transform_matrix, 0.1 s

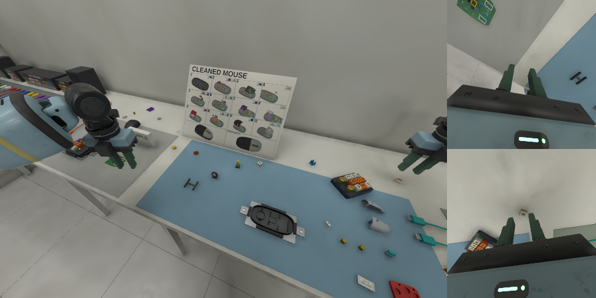R 548 -604 60, 1 1 -100, -34 -94 -1, 30. L 548 304 80, -1 0 -100, 0 -100 0, 30. Base. Head 0 43. Camera 216 0 455, 73 0 -68, 0 -100 0
right matrix: 0.942 -0.335 0.009 0.548 -0.335 -0.942 0.011 -0.604 0.005 -0.013 -1.000 0.060; gripper: 0.030
left matrix: 1.000 0.005 -0.009 0.548 0.005 -1.000 -0.001 0.304 -0.009 0.001 -1.000 0.080; gripper: 0.030
base: 0.000 0.000 0.000
head: -0.001 0.751

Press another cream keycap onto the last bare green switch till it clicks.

right matrix: 0.756 -0.655 0.009 0.541 -0.655 -0.756 0.014 -0.604 -0.002 -0.016 -1.000 0.039
head: -0.001 0.750
